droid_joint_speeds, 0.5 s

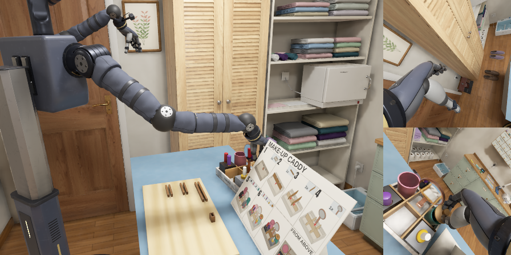R joints 6 53 21 49 -120 50 153, 421 -745 132, -1 -1 -100, 92 -40 -1, 11, tips 14 33 124, 24 59 125, 7 61 125, -10 43 56, -22 42 51. L joints 103 20 -71 87 67 -98 62, 591 41 577, 0 0 -100, -100 0 0, 96, tips 15 12 123, 21 -106 124, 4 -106 125, -13 -107 122, -28 -104 102. Torso joints 917. Base. Camera -602 -1008 632, 82 47 -32, 49 -87 -3

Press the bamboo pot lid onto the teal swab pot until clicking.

[0.05, -0.02, -0.02, -0.08, 0.01, -0.04, -0.06, 1.00, 0.000, 0.000, 0.000, 0.000, 0.000, 0.000, 0.000, 0.000, 0.000, 0.000, 0.000, 0.000, 0.000, 0.000, 0.000, 0.00, 0.00, 0.00, 0.00, 0.00, 0.00, 0.00, 0.00, 0.000, 0.000, 0.000, 0.000, 0.000, 0.000, 0.000, 0.000, 0.000, 0.000, 0.000, 0.000, 0.000, 0.000, 0.000, 0.000, 0.000, 0.000, 0.000]
